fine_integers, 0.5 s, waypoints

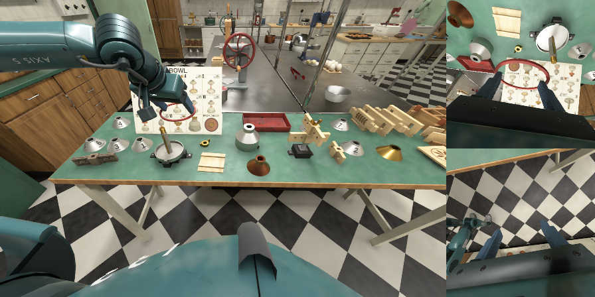R 363 -679 1055, -1 0 -100, 20 -98 0, 80. L 489 205 1132, 55 -6 -83, 7 100 -2, 75. Base. Camera 110 12 1356, 71 11 -69, 15 -99 0
36251,-67895,105546,-31222,-3160,87,8000,48873,20505,113166,856,25506,-557,7535,0,0,0

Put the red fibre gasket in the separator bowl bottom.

36290,-67894,105527,-31282,-3140,82,8000,48912,20503,113142,844,25549,-530,7810,2279,9,151
